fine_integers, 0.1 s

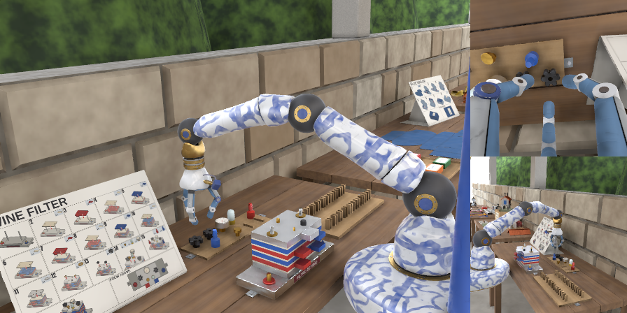R 644 162 112, 0 -1 -100, 59 81 -1, 45, tips 0 -32 146, 26 15 147, -26 15 147. Base. Camera -229 998 630, 63 -73 -28, -77 -64 -5
64413,16200,11199,9716,29867,-145,4483,0,-3154,14628,2583,1526,14668,-2553,1517,14656,0,0,0

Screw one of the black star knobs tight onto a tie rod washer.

66446,16142,9365,8134,30316,-12,4628,0,-3071,14630,2671,1600,14707,-2637,1580,14681,-6,11,1
